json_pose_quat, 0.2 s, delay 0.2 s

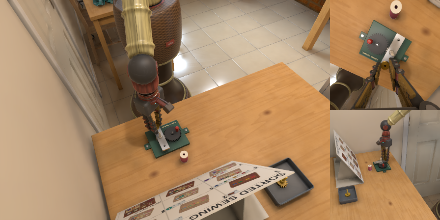R 620 -409 59, 0 0 -100, 26 -97 -1, 24. Camera 1016 -604 714, -52 32 -79, 62 78 -9
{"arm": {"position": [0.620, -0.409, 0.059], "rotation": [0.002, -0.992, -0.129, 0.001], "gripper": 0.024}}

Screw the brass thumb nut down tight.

{"arm": {"position": [0.621, -0.409, 0.059], "rotation": [0.002, -0.984, 0.177, 0.003], "gripper": 0.039}}
